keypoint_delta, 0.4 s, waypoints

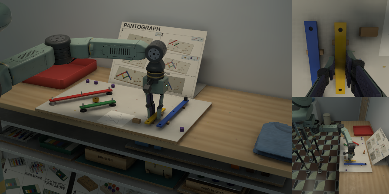R 39 715 1533, 0 100 -1, -90 0 44, 19. Base. Camera 753, 0 39 92, 100 0 0

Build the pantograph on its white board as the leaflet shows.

R491468503493499506508499497
